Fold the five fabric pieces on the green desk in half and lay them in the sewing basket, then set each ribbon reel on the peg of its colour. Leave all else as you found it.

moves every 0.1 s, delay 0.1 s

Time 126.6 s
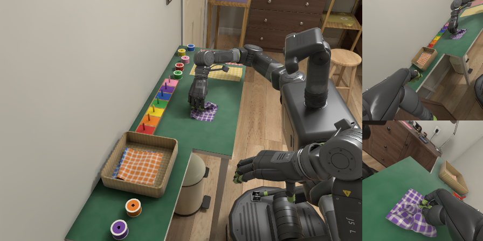C542 R520691483500600500477500403000t515563614i524559625m505537619r487548622l472550609e585660548 L547631336500600500581500441096t515512623i521394624m504394625r487393622l472396602e584645279

R502484505
R503484508
R503486510
R504487512
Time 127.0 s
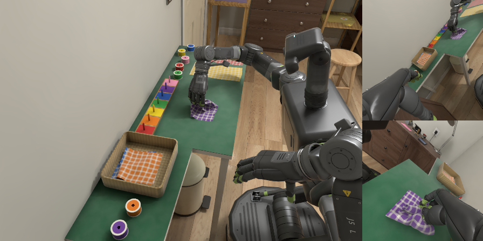C542 R521685485500600500477500403000t515563614i524559625m505537619r487548622l472550609e586658548 L547631336500600500581500441096t515512623i521394624m504394625r487393622l472396602e584645279

R504488513
R504489514
R503490513
R504490512
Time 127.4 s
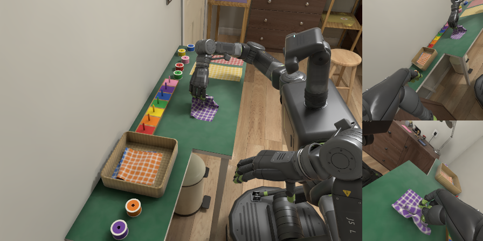C542 R522681489500600500477500403000t515563614i524559625m505537619r487548622l472550609e588657549 L547631336500600500581500441096t515512623i521394624m504394625r487393622l472396602e584645279

R503491511
R503492509
R502494507
R502496504
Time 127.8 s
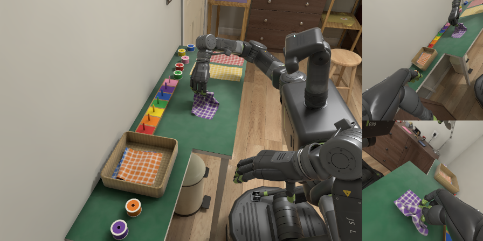C542 R523678494500600500477500403000t515563614i524559625m505537619r487548622l472550609e590656549 L547631336500600500581500441096t515512623i521394624m504394625r487393622l472396602e584645279

hold
hold
hold
R501500503
R502501507499499500500
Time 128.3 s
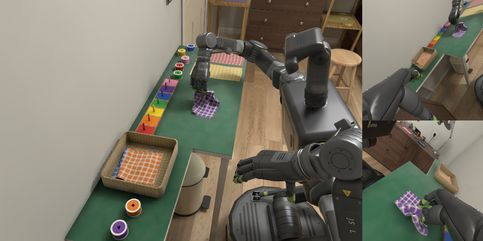C542 R523677495500600500477500403000t515563614i524559625m505537619r487548622l472550609e590656549 L547631336500600500581500441096t515512623i521394624m504394625r487393622l472396602e584645279

R503501511498500500500
R504502514497500500500
R505502516496500501500
R505503518496500501500
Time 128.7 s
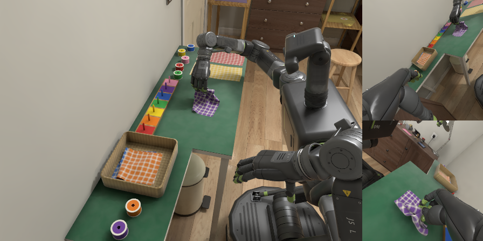C542 R524678499500600497477497403000t515563614i524559625m505537619r487548622l472550609e593656550 L547631336500600500581500441096t515512623i521394624m504394625r487393622l472396602e584645279

R505503518496500501500
R504504518496500501500
R505505518496500501500
R505505518497500500500
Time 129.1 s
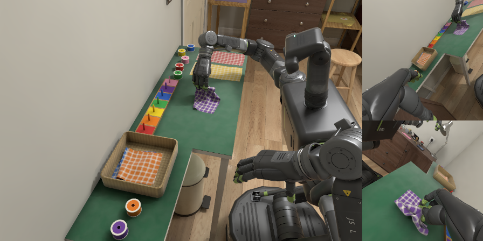C542 R526680507498600491477491403000t515563614i524559625m505537619r487548622l472550609e600656551 L547631336500600500581500441096t515512623i521394624m504394625r487393622l472396602e584645279

R505506517497500500500
R504506517497500501500
R504507517497500501500
R504506517497500501500
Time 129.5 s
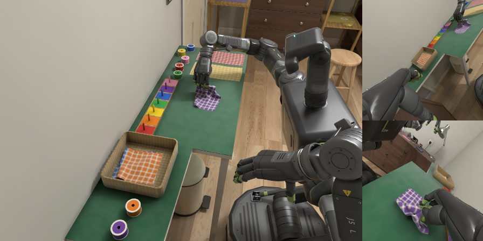C542 R527683514497599487477487404000t515563614i524559625m505537619r487548622l472550609e605655552 L547631336500600500581500441096t515512623i521394624m504394625r487393622l472396602e584645279

R504506515
R504505514498500500500
R504505511498500500500
R503504509
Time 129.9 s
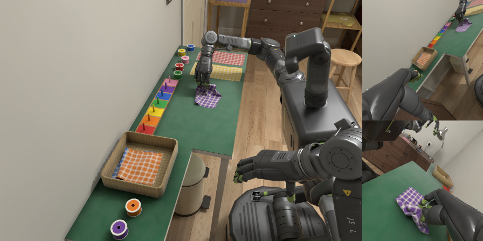C542 R528686519497599484477483404000t515563614i524559625m505537619r487548622l472550609e607655552 L547631336500600500581500441096t515512623i521394624m504394625r487393622l472396602e584645279

hold
hold
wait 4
R500499499499500500500
hold
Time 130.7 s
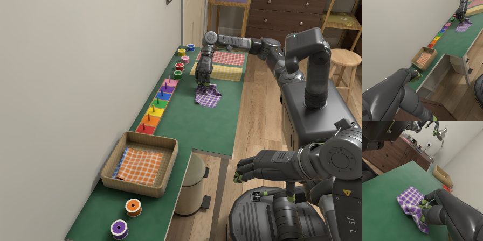C542 R529686521497599483477483404000t515563614i524559625m505537619r487548622l472550609e607655552 L547631336500600500581500441096t515512623i521394624m504394625r487393622l472396602e584645279

hold
hold
R500499501501500500500t505510492i496482492m500501501r500502500l499502500
R501499501t502489504i497496498m499517506r500509500l498509501
R501499501502500500500t500465510i498511501m499536509r500525501l499522501
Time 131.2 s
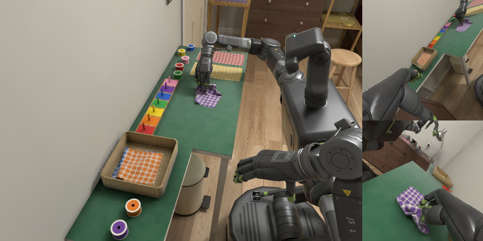C542 R529686520497598483477483404000t515563614i524559625m505538619r487548622l472550609e607655552 L547631336500600500581500441096t515512623i521394624m504394625r487393622l472396602e584645279

R501499501t500457511i498517501m499539507r499527501l500523500
R501499502t499449511i498515500m499540507r501517499
R501500502501500500500t499472502i498509500m500516499r501508499l501510499
R501500502502500500500t499491500i498502500m500504500l502506499
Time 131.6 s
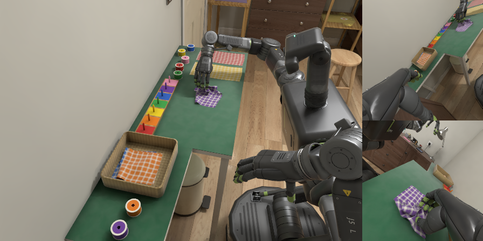C542 R529686521497599485477484404044t516518625i523577626m504577625r487576622l471575610e607655552 L547631336500600500581500441096t515512623i521394624m504394625r487393622l472396602e584645279

R501500501502500499500t499501500m500499500
R501499501t500504500
R500499501501500500500
R500499502502500500500t500501500m500499500
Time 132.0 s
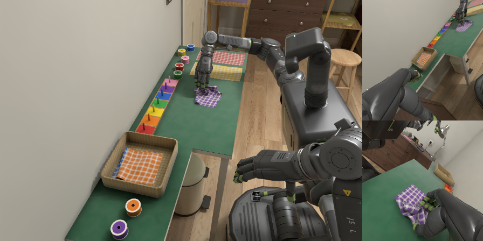C542 R529687522498599487477487404047t515516624i521578626m504578625r488578622l473580609e607655552 L547631336500600500581500441096t515512623i521394624m504394625r487393622l472396602e584645279

R501499502
hold
R501498501502500500500
R501494501
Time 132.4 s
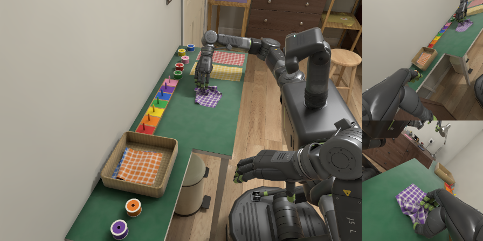C542 R529687523498599488477488403046t515516624i521578626m504577625r488578622l473580609e607655552 L547631336500600500581500441096t515512623i521394624m504394625r487393622l472396602e584645279

R501488500502500500500
R500482498503500499500
R499479494504500499500
R498483486504500499500
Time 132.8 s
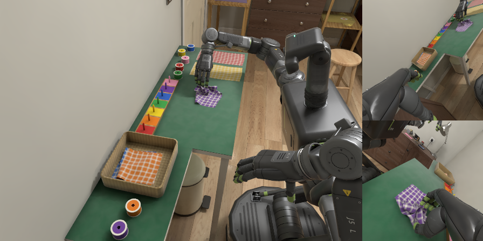C542 R529682523499600492477492403046t515516624i521578626m504577625r488578622l473580609e605655552 L547631336500600500581500441096t515512623i521394624m504394625r487393622l472396602e584645279

R496488477503500499500
R495495471e489499499
R495499470502500500500
R495501471
